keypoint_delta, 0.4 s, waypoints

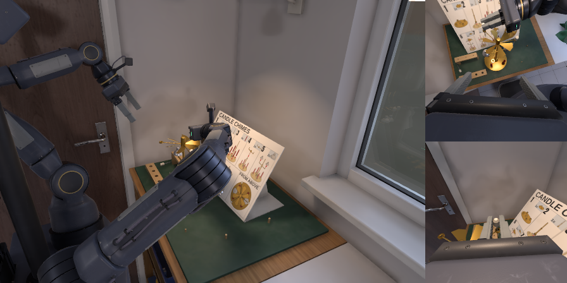R -53 432 990, -37 27 89, 92 1 38, 14. L -261 341 914, 52 85 5, 9 0 -100, 110. Base. Camera 717, 1 44 90, 100 -2 0

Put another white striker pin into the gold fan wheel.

R500518499505499503495499499 L500500500 B500500500
